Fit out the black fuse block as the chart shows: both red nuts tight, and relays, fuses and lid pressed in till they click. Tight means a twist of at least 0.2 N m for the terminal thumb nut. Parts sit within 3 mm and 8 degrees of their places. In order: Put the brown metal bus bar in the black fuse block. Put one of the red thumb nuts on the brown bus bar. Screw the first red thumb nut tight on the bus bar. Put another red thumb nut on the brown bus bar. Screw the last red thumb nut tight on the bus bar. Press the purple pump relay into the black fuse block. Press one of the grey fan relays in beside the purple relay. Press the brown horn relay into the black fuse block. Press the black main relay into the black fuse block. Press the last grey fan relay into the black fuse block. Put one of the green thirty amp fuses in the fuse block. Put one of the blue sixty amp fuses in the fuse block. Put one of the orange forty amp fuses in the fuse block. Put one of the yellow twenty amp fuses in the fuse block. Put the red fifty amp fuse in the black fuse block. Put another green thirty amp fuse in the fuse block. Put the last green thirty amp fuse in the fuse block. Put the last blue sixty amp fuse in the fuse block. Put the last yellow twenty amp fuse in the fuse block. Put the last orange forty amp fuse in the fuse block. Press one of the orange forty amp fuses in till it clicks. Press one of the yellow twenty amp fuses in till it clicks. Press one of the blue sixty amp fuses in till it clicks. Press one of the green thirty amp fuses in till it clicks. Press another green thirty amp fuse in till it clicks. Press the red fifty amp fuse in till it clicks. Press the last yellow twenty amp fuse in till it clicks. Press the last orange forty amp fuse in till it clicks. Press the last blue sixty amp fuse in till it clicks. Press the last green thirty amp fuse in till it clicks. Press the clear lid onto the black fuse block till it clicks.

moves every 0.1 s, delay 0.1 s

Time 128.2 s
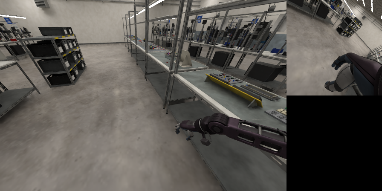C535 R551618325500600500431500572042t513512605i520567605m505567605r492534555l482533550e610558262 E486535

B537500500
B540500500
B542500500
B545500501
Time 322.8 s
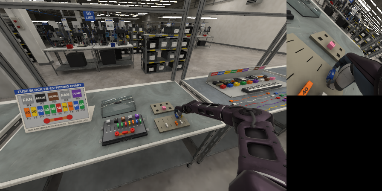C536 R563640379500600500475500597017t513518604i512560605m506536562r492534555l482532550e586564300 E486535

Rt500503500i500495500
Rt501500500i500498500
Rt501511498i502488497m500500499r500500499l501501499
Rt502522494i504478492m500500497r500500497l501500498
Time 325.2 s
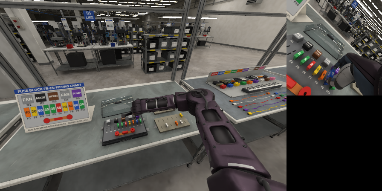C536 R477623358500600500475500597013t514522604i513557606m506538552r492536547l482535543e545557320 E486535

R444499486
R445501486
R448505486e452506495
R464516489
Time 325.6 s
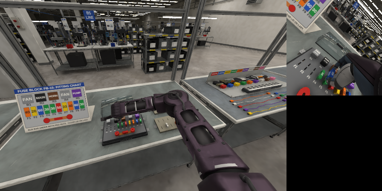C536 R454625353500600499475501597013t514522604i513557606m506538552r492536547l482535543e524561319 E486535

R481523494
R494518498
hold
hold
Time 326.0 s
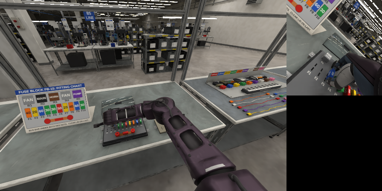C536 R449633352500600500475500597013t514522604i513557606m506538552r492536547l482535543e518566318 E486535

hold
R501501499501500501500
R501503500500500502500
R501505500
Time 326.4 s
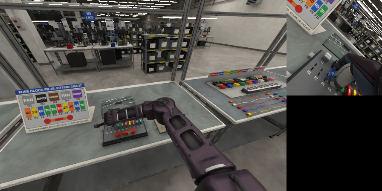C536 R449634352498600500475500597013t514522604i513557606m506538552r492536547l482535543e520567318 E486535

R500506500
R500507499
R499506498
R500506498
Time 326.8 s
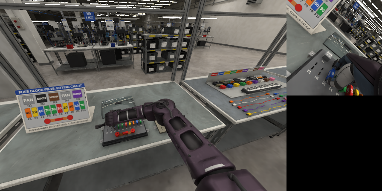C535 R449636353498600500475500597013t514522604i513557605m506538552r492536547l482535543e519569318 E486535

hold
R500503499
hold
Rt502522493i503477492
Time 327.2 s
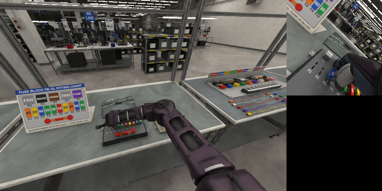C535 R449636352498600500475499597013t514522604i513557605m506538552r492536547l482535543e519569318 E486535

Rt501508498i501492498
R500502499t500499500i500501500
R500501499t500497500i501503500
R501498499t500495500i500505500
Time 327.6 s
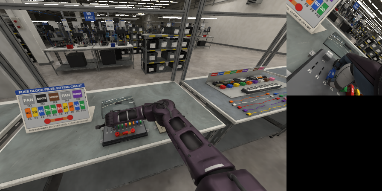C535 R449636352498600500475500597017t513519604i513559606m506538552r492536547l482535543e519569318 E486535

R506487501t500491500i501509500m500499504r500500503l500499501
R515477503t500493500i500507500m500499505r500499503l500499504
R531480506t500496500i500504500r500499506e532483506
R545489509t499499500m500500505l501499505e543486505
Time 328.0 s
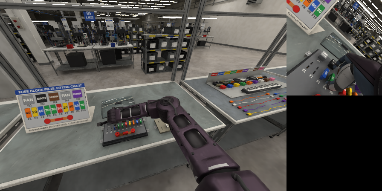C536 R456630354498600500475500597027t513512604i513567606m506537557r492535551l482533546e528564320 E486535

R552496512m500500505e548491502
R552499512i500499500r500500502l500499503e546496499
R552499512500500499500t500501500m500500503e545496496
R552499511l500500501e545494493
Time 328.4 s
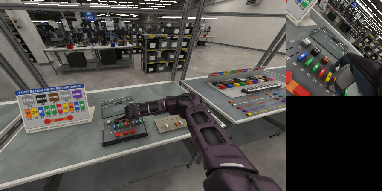C536 R478629359498600500475500597027t513512604i513566606m506537562r492534554l482532549e547562319 E486535

R552499511r500499501e542495491
R551500511e539497489
R551500511e539496486
R551499511e536495485
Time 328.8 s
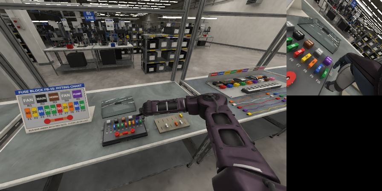C536 R501629365498600500474500597026t513512604i513566606m506537562r492534555l482533550e565560314 E486535

R551499511
R552500512500500499500
R551500512
R552499512
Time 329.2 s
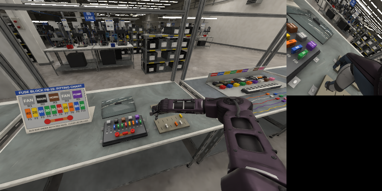C536 R524630370499600500474500597026t513512604i513566606m506537562r492533555l482533550e578559307 E486535

R551499511e521496486
R551499511e519495486
R552499512e516498488
R552499512e513500489
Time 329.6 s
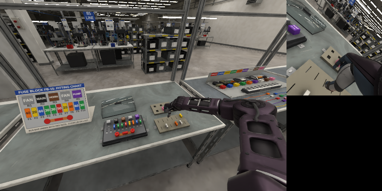C536 R546629375499600500475500597026t513512604i513566606m506537562r492533555l482533550e586557301 E486535

R551499512
R549502511500500499500
R542512509
R533523507
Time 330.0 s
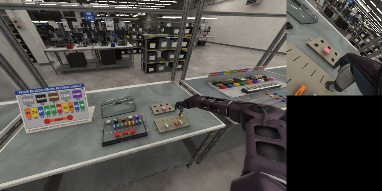C535 R567631380499600500475500597026t513512604i513566606m506537562r492533555l482533550e588560299 E486535

R517528503501500499500
R505526500
R499515499
hold
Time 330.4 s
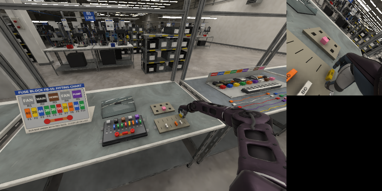C536 R572641381500600500475500597026t513512604i513566606m506537562r492533555l482533550e586567300 E486535

hold
R499499498
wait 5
Rt500505500i500495500
hold
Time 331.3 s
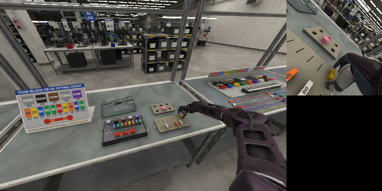C536 R572641381500600500475500597025t513513604i513565606m506537562r492533555l482533550e586567300 E486535

Ri500494500
Rt500504500i500494500
Rt500504500i500494500
Rt500504500i500496500
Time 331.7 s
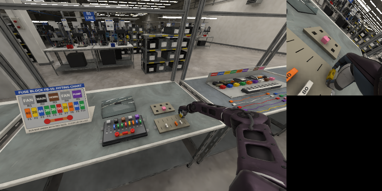C536 R572641382500600500475499597017t513519604i513559606m506537562r492533555l482533550e586567300 E486535

R498499498t500504500i500499499
Rt500505499i501492498
Rt501516496i502480494m500500498r500501498l500501499
Rt502526491i504471489m500500497r500500497l501500498
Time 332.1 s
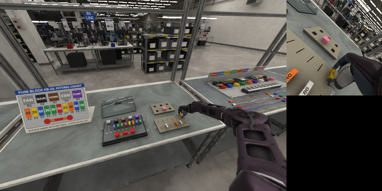C536 R572641381500600500475499597014t513520604i513558605m506537562r492534555l482533549e586567300 E486535

R499493499t503528489i505470487
R500483498t503529489i505470487m500500497r500500498l501500498
R495471497m500500497r500500498l500500498
R486462495r500500498e508476496
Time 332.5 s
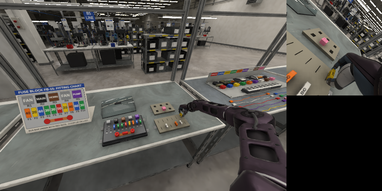C536 R571635381500600501475499597013t512521604i514556605m506537558r492534552l483533547e588563299 E486535

R473466492m500500497r499500498l500500498
R459480489
R450492487t504529488m500500498r500500498l500501498
R446497487m500500498r500501498
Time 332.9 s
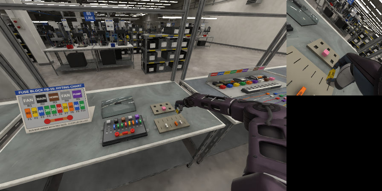C535 R556625378500600501475499597013t512521604i514556605m506537555r492534550l482533545e589556299 E486535

R445499487
R446500486e484495513
R446499486m500501498r500501499l500501499e482498515
R448499486e480500515
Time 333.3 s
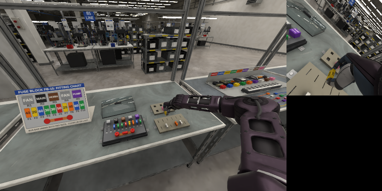C536 R533625372500600501475500597013t512521604i514556606m506537554r492535548l482534544e582554304 E486535

R447500486
R447500486
R447499486t505528489r500501499
R446499486e466500517
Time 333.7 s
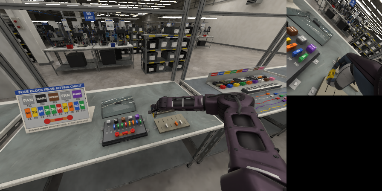C536 R511625366500600500475500597013t513521604i514556606m506538552r492535547l482535543e571555311 E486535

R446499486
R447499486
R447499486
R447499486e458501510
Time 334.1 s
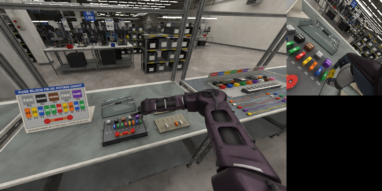C536 R488625361500600500475500597014t514521604i514556606m506538552r492536547l482535543e555556318 E486535

R447500486e455501509
R446499486e454502506
R447499486
R447499486
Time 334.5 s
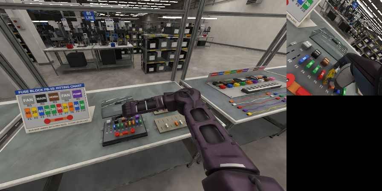C536 R465625356500600500475500597014t514521604i514556606m506538552r492536547l482535543e535557320 E486535

R448501486
R449504486e452507492
R459511488
R475520493
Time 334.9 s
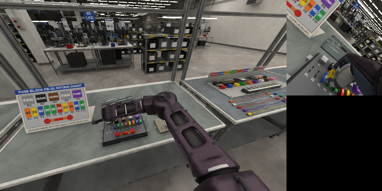C536 R445627350500600500475500597014t514521604i514556605m506538552r492536547l482535543e515561318 E486535

R491521497
R499511499
hold
hold
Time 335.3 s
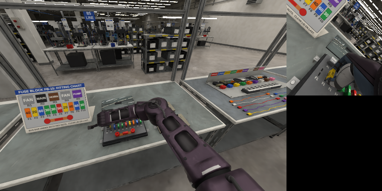C536 R442633350500600500475500597014t514521604i514556605m506538552r492536547l482535543e512566316 E486535

hold
hold
hold
R500500499
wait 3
R501501500499499501500
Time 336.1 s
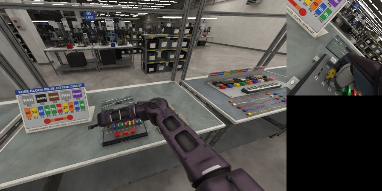C536 R442633350500600500475500597014t514521604i514556606m506538552r492536547l482535543e512566316 E486535

R502502502499498501500
R501501501499499501500
R500501499
R500503499
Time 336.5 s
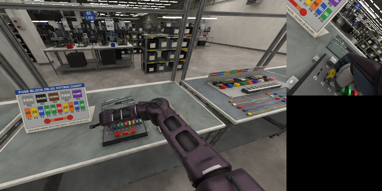C536 R443634351499600499473501596014t514521604i514556606m506538552r492536547l482535543e513566316 E486535

R500506499
R500507499
R500506498
hold
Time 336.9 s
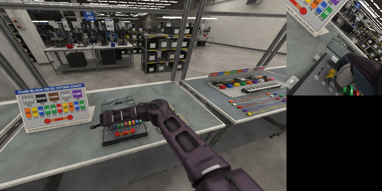C535 R443636351498600499473501596014t514521604i514556605m506538552r492536547l482535543e513568317 E486535

R499504499
hold
Rt502529489i504471487
Rt501522493i503477492
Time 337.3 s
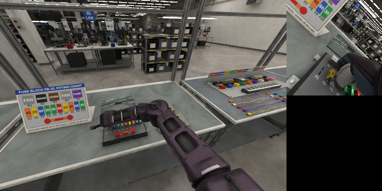C535 R443636351498600499473501596013t515521604i514556605m506538552r492536547l482535543e513568317 E486535

R500502499t500508498i501492498
Rt500499500i499501500
R499501499t499497500i498503500
R500498499t499495500i499505500
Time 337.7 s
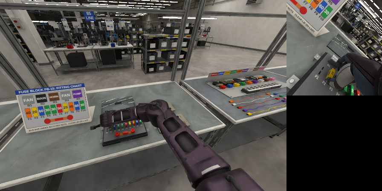C535 R443636351498600499474501596016t515519604i514558606m506538552r492536547l482535543e513568316 E486535

R506487499t499491500i500509500m500499504r500500503l500499501
R515476500t499493500i499507499m500498506r500499503l500498505e518480507
R532480502t499496500i499504499m500499507r500498506l500499504e533479509
R546489504t499500500m500500506r500499504e543486509
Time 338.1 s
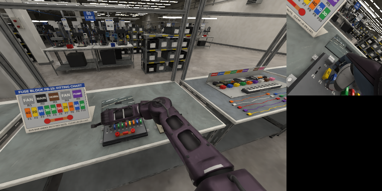C536 R448630351498600499473501596027t514512604i514566605m506536557r492535550l482533546e521562319 E486535

R552496505i499500500l500500501e549491506
R554498505m500500503r500500502l500500501
R553499504500500499500r500499502l501499502
R553500504r500499502l501500503
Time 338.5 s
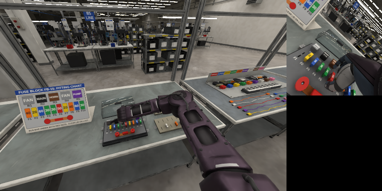C536 R470629354498600499473501596027t513512604i513566605m506537562r492534553l482533548e542559320 E486535

R553500504l500500501e548494492
R552500504l500500501e544492490
R553499504501501499500
R553499504
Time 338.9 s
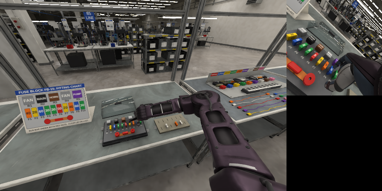C536 R493629356499600499474500596027t513512604i513566605m506536562r492533555l482533550e563557315 E486535

R553499505
R553500505
R553500504
R552499504
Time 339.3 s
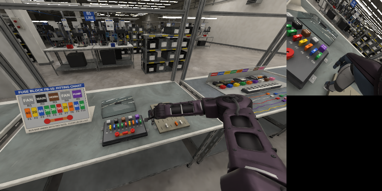C536 R517629358499600500474500597027t513512604i513566605m506536562r492533555l482533550e580557306 E486535

R552499505
R553500505
R553500505
R551502504500501499500
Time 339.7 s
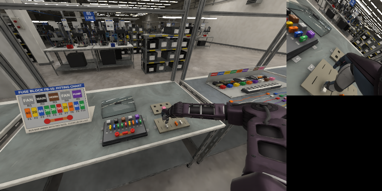C536 R540629361499600500474500597027t513512604i513566605m506536562r492533555l482533550e593557295 E486535

R543512503
R534523503
R518528502
R505526500
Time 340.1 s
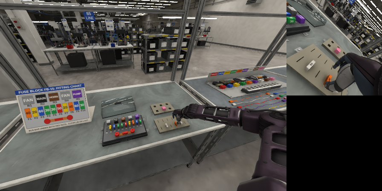C535 R557635362500600500475500597027t513512604i513566605m506536562r492533555l482533550e595560291 E486535

R499515499e495504506
R498505499
hold
hold
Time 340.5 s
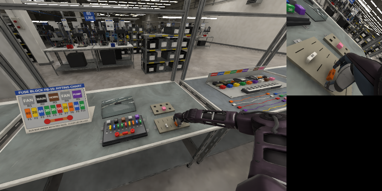C536 R558642362500600500475500597027t513512604i513566605m506536562r492533555l482533550e594561292 E486535

Rt500505500i500495500
hold
Rt500505500i500495500
Rt500504500i500496500
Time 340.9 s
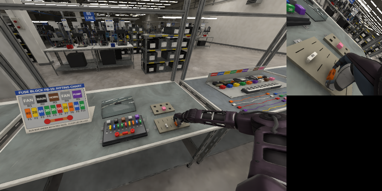C536 R558642362500600500475500597020t513516604i513562605m506536562r492533555l482533550e594561292 E486535

Rt500504500i500496500
Rt500504500i500496500
Rt500504500i500495500
Rt500501500i500499500
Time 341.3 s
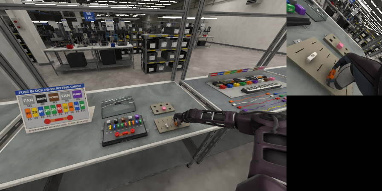C536 R558642362500600500475500597015t513519605i513559606m506536562r492533555l482533550e594561292 E486535

Rt500511497i501488497m500500499r500500499l500500499
Rt501522493i503478492m500500497r500500498l500500498
R499498499t503529489i505472488l501500498
R499489499m500500497r500500497l501500498
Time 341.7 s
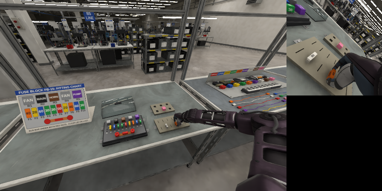C536 R558641362500600500475500597013t513521604i512557605m506537560r492533553l482533548e594561292 E486535

R498477499t503528489i505472488m500500497l501501498e506496493
R491467498r500500498
R481462497m500500497r500500498l500500498
R465472495
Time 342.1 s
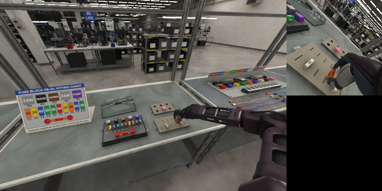C535 R554629362500600500475500597012t513522604i514557605m506537557r492533551l483534546e596558290 E486535

R452488494m500500497r500500498l500500498
R445496494
R445499494
R446500493m500501498r499501498l500501499e473500526
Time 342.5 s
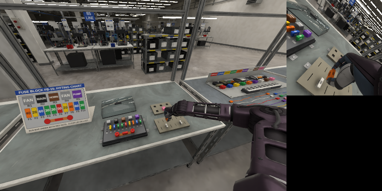C536 R532625360500600500475500597012t513522604i514557605m506537554r492533549l482533544e589558298 E486535

R446500493e469498526
R445499493
R446499493
R446500492t504528489r500501499l500501499
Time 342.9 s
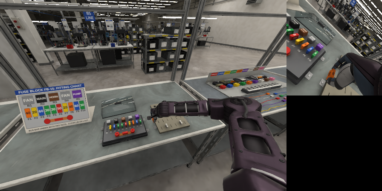C536 R509625357500600500475500597013t513522604i514557605m506538553r491534548l482534544e574558310 E486535

R446500492e459502520
R445499493501500501500e456500518
R445499493
R446499493
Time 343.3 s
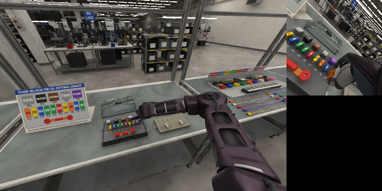C536 R486625354500600500475500597013t513522604i514557605m506538553r492535547l482535543e555559318 E486535

R447499492e449501509
R446499492e447498506
R445499492e447502502
R446499492e448507498
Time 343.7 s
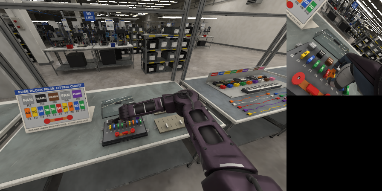C536 R463624352500600500475500597013t513522604i514557605m506538553r492535547l482535543e533559320 E486535

R446499493e448507494
R447503493e448509490
R450507492
R467516495
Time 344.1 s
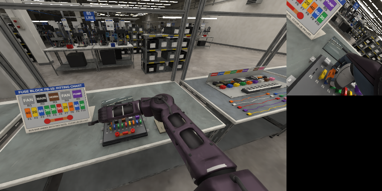C536 R440626349500600500475500597013t513522604i514557605m506538553r492535547l482535543e512563316 E486535

R485523497e484524491
R497516499e494519496
R500506499
hold
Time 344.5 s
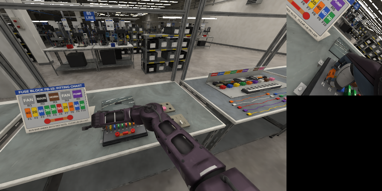C536 R436633348500600500475500597013t513522604i514557605m506538553r492535547l482535543e507570314 E486535

hold
R501501500500501499500
R501503500500502498500t505528489r500501500e499506497
R501505499e499511497
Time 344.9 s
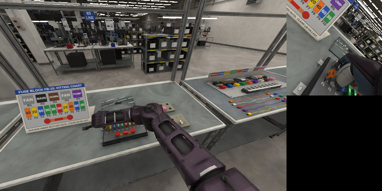C536 R437634349501600500476500597013t514522604i514557605m506538553r492535547l482535543e507572313 E486535

R500506499e499509498
R500506499e500509498
R500506499e500509498
R500506500e500507498
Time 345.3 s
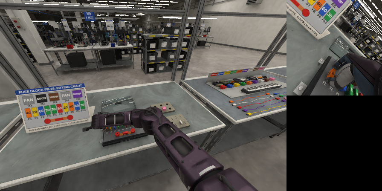C535 R436636349501600500477500597013t515522604i514557605m506538553r492536547l482535543e507575313 E486535

R500504500
hold
hold
Rt502515496i501485496
R500502500t500501500i500499500e501505499
